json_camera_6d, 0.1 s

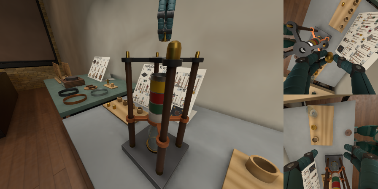R 271 -12 51, 1 92 39, -71 28 -64, 68, tips 0 -43 145, 12 42 147, -12 42 146. L 76 -188 301, -1 91 41, 30 -39 87, 13, tips 0 14 145, 12 -16 146, -12 -15 147. Base. Head 43 23. Camera 1073, 0 -92 -39
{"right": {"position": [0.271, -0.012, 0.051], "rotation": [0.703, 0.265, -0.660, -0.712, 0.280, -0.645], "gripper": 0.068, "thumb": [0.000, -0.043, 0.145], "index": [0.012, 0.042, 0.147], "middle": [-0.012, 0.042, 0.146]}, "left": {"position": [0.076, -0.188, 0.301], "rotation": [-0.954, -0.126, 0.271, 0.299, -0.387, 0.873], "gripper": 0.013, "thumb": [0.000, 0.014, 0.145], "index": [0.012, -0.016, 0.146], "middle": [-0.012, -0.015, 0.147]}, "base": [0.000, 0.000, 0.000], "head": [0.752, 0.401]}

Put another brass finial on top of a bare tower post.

{"right": {"position": [0.271, -0.012, 0.051], "rotation": [0.702, 0.266, -0.660, -0.712, 0.281, -0.644], "gripper": 0.068, "thumb": [0.000, -0.044, 0.145], "index": [0.012, 0.042, 0.147], "middle": [-0.012, 0.042, 0.147]}, "left": {"position": [0.107, -0.178, 0.250], "rotation": [-0.940, -0.142, 0.309, 0.340, -0.381, 0.860], "gripper": 0.000, "thumb": [0.000, 0.005, 0.142], "index": [0.012, -0.009, 0.144], "middle": [-0.012, -0.008, 0.144]}, "base": [0.000, 0.000, 0.000], "head": [0.752, 0.401]}
